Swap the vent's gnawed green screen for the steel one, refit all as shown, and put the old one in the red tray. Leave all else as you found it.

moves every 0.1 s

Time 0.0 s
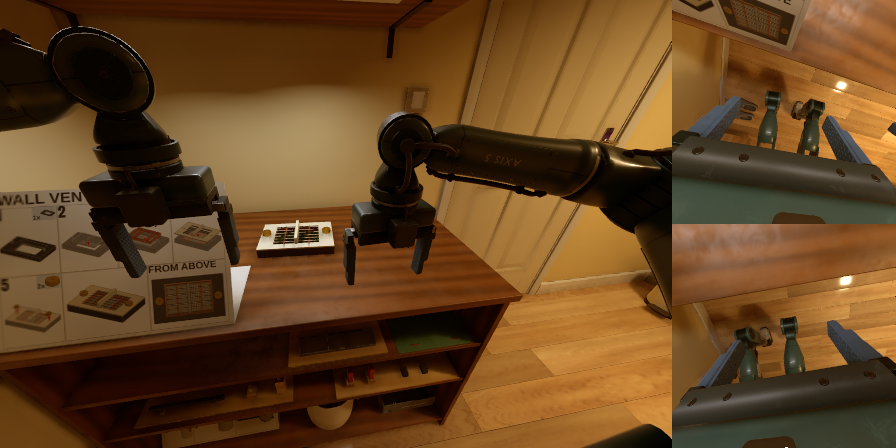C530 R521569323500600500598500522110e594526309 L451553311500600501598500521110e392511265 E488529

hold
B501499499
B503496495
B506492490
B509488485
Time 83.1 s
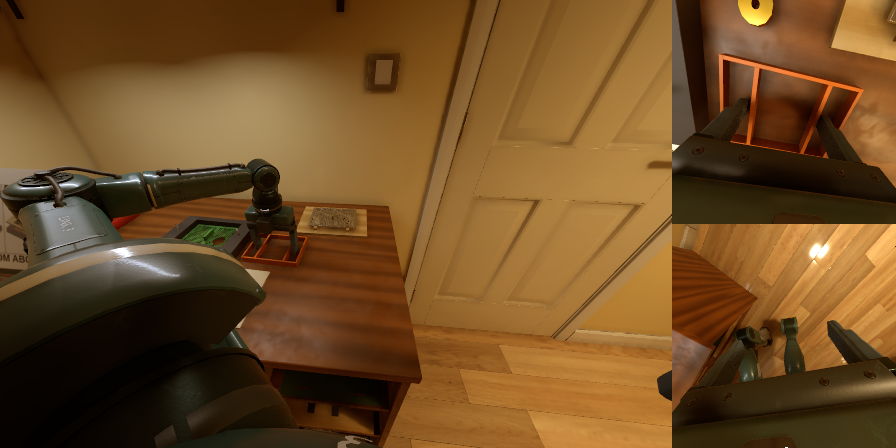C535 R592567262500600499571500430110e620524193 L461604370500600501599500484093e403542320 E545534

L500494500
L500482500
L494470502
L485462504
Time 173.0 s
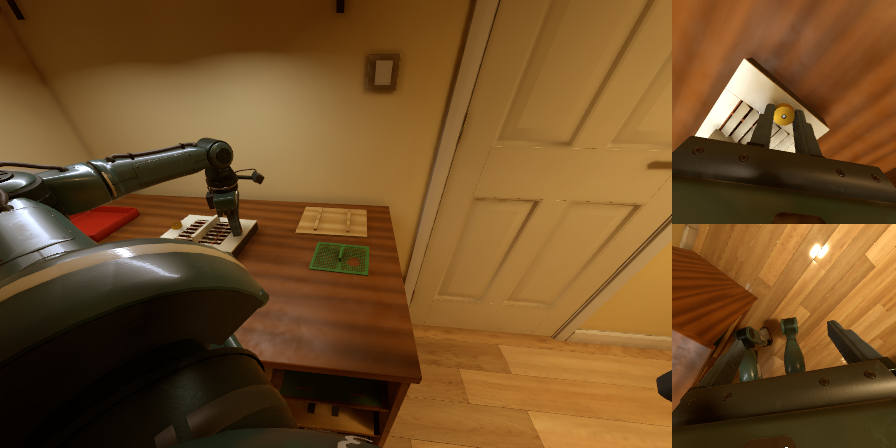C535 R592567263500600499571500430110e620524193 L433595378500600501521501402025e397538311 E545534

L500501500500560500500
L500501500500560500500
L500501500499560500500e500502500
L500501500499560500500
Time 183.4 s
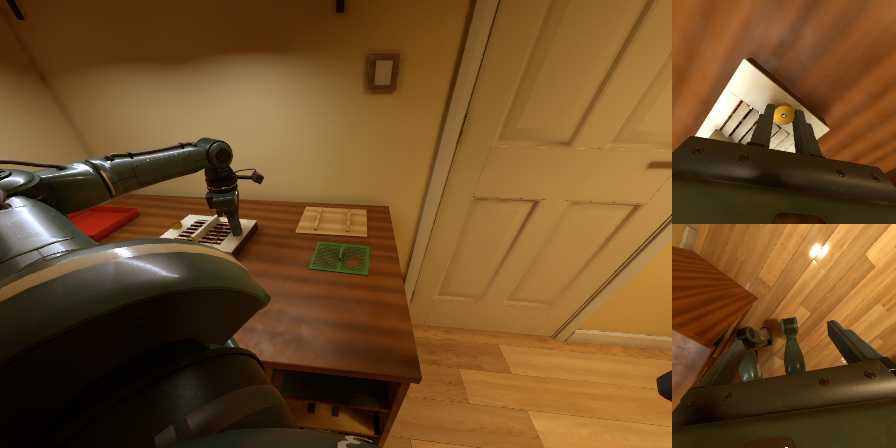C535 R592567263500600499571500430110e620524193 L433595378500600501521501402025e397538311 E545534

L500501500500560500500
L500501500500560500500
L500501500499560501500
L500501500499560501500
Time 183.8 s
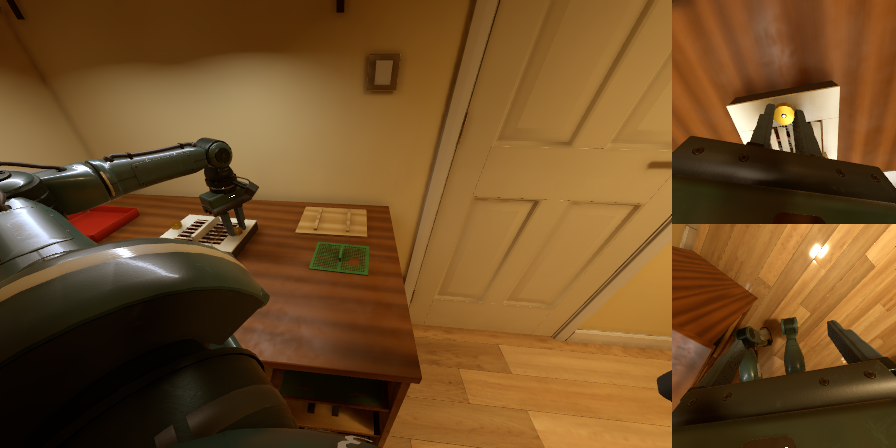C535 R592567263500600499571500430110e620524193 L433595378500600501437501423025e397538311 E545534

L500501500500560500500e500504501
L500501500500560500500
L500501500500556500500
L500500500500500500500
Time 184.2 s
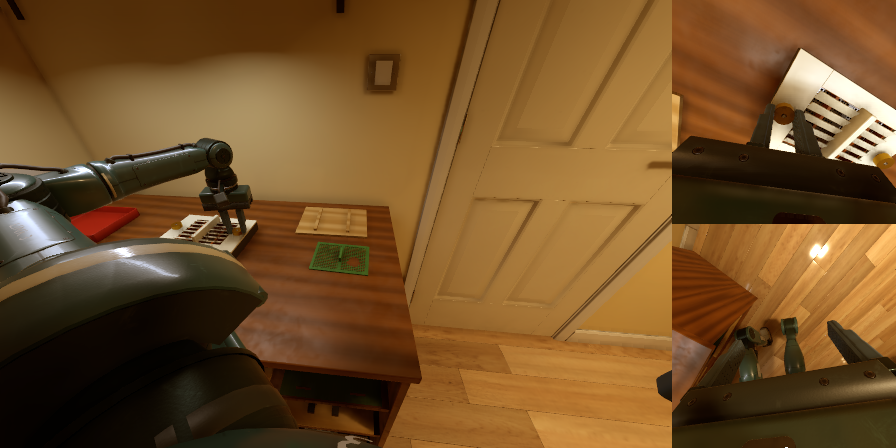C535 R592567263500600499571500430110e620524193 L433595378500600501400500498026e397539311 E545534

L500500500500477500504
hold
hold
hold
L500500500500499500510
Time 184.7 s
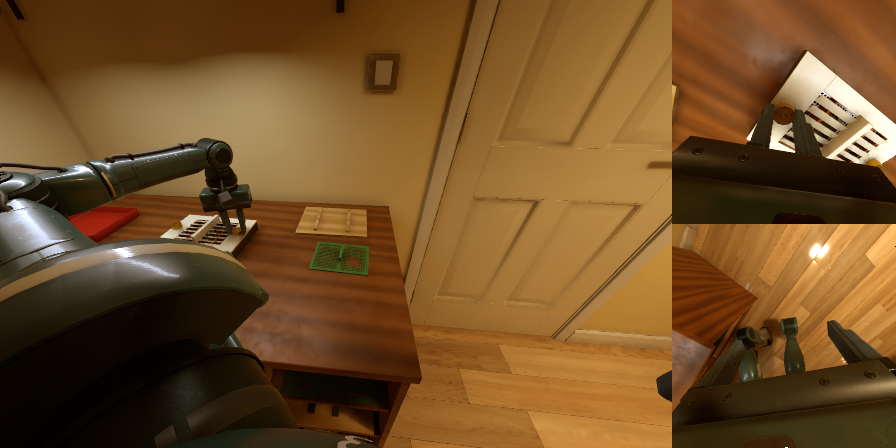C535 R592567262500600499571500430110e620524193 L433595378500600501402500479025e397538311 E545534

hold
hold
hold
hold
L501492500
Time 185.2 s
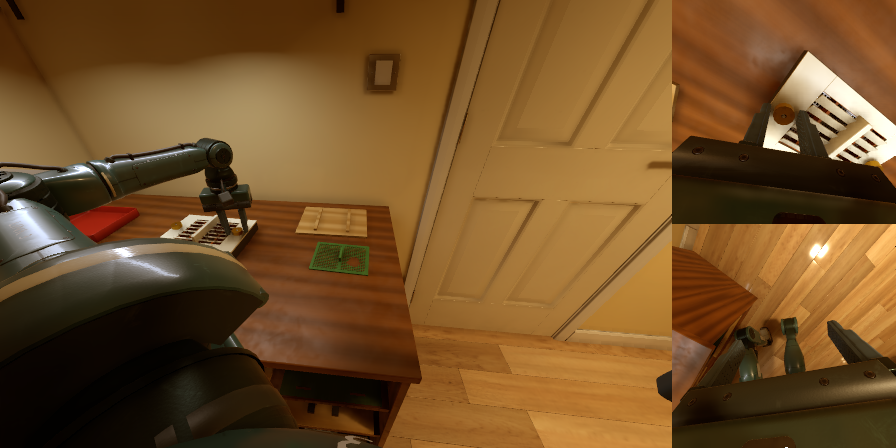C535 R592567262500600499571500430110e620524193 L433595378500600501402500478035e397538311 E545534

L503480500500501500483
L517479497500503500500
L537489492500506500500
L551497490500508500500
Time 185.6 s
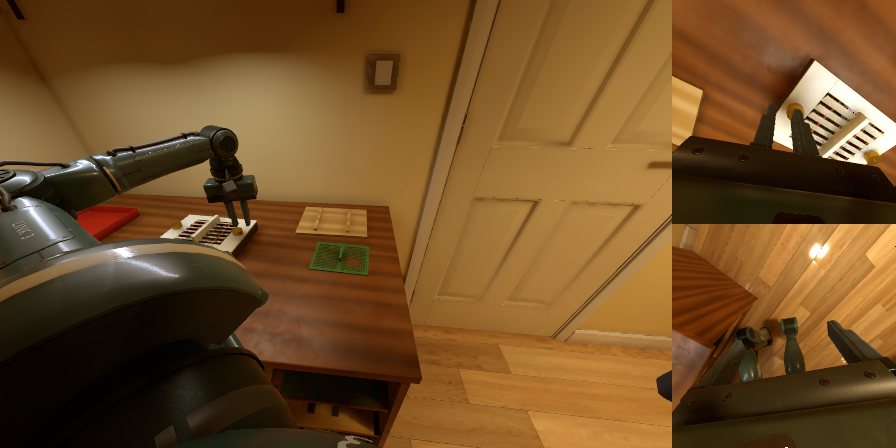C535 R592567263500600499571500430110e620524193 L441588376500600501402500482018e398539313 E545534

L554500489500508500500
L553500489500507500500
L553500489499508500500
L554501489499508500500
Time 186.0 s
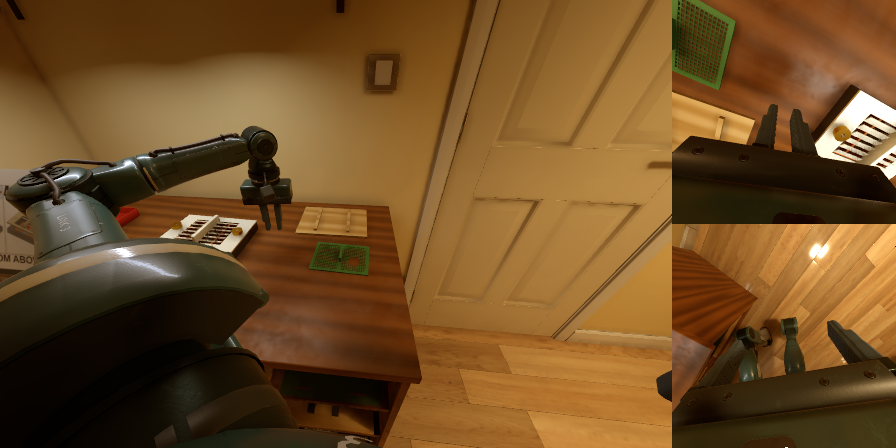C535 R592567263500600499571500430110e620524193 L464588372500600501400500494018e406542323 E545534

L554501489500508500500
L553500489500508499500
L553500489500508499500
L553501490500508500500e537508526
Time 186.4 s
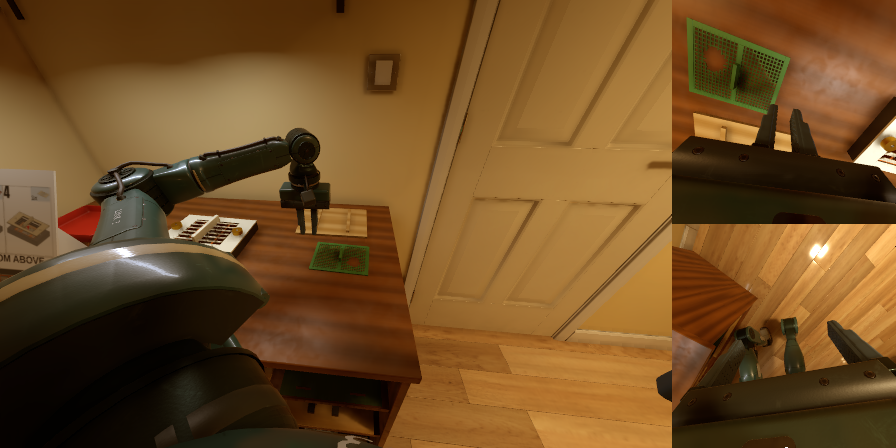C535 R592567263500600499571500430110e620524193 L487588367500600501400500506018e419547335 E545534

L553503490500508500500e539504524
L541509492500506500500e530505516
L523517495500503500500
L509517498
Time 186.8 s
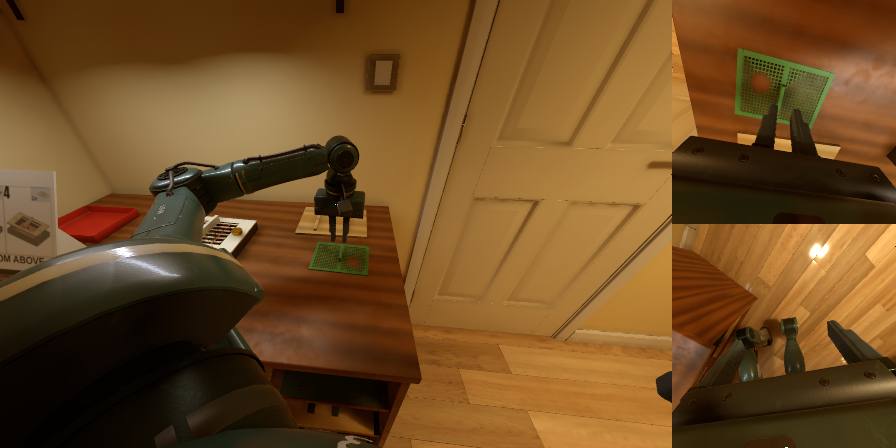C535 R592567262500600499571500430110e620524193 L504591363500600501401500515018e432549343 E545534

L503509499500501499500
hold
hold
L499500500
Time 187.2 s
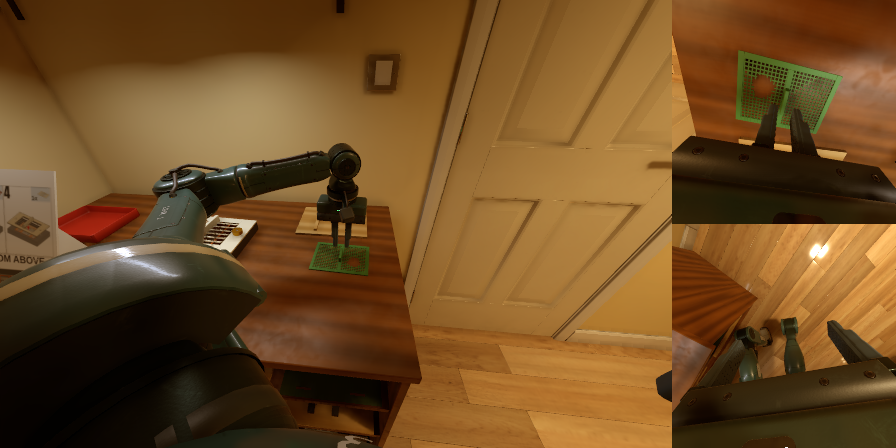C535 R592567263500600499571500430110e620524193 L505594363500600501401500516018e433550343 E545534

L500507500
L501514499
L501517499
L500515499
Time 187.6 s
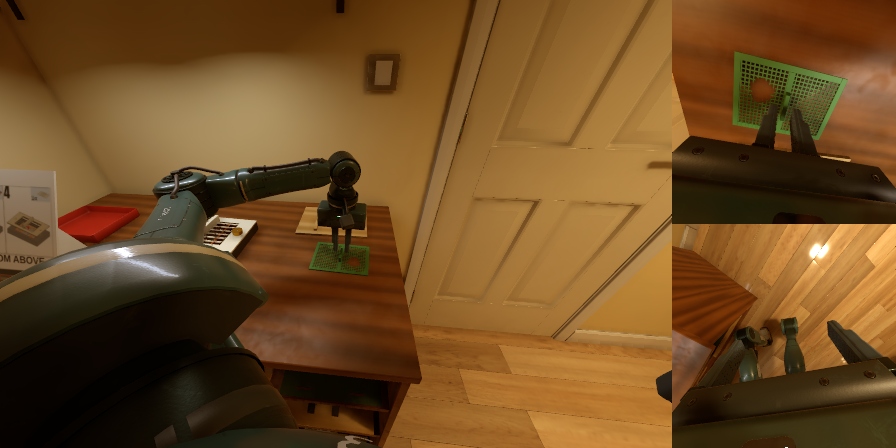C535 R592567262500600499571500430110e620524193 L505599362500600501401500516018e432551343 E545534

L500513500
L500511500
L500507500
hold
